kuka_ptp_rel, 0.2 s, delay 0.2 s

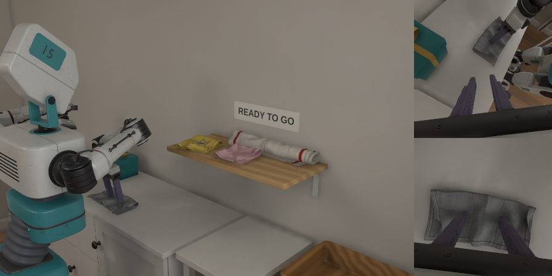R joints 102 -16 -112 79 -84 68 98, 406 139 60, 18 -1 -98, -7 -100 0, 74. L joints 88 90 -78 97 -57 92 -39, 380 397 206, 5 -53 -85, -77 -56 30, 32. Torso joints 305. Base. Camera -529 -1360 839, 68 68 -29, 71 -71 -1

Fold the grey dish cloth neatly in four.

R: PTP_REL {A1 -0.31, A2 -0.08, A3 -0.28, A4 -0.09, A5 -0.23, A6 -0.26, A7 0.08}
